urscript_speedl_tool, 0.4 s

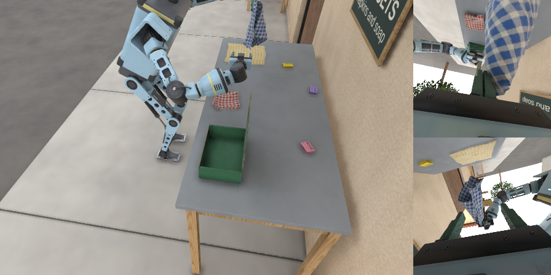R 186 730 1338, 17 8 98, -99 0 17, 81. L 253 565 1546, -13 57 -81, 99 1 -16, 2. Base. Camera 973, 0 71 70, 100 0 0

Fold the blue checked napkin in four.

speedl(in_tool([0.000, 0.000, 0.000, 0.00, 0.00, 0.00]), a=5) # right
rq_move(68) # right
speedl(in_tool([0.000, 0.000, 0.000, 0.00, 0.00, 0.00]), a=5) # left
rq_move(242) # left
set_base([0.000, 0.000, 0.000])
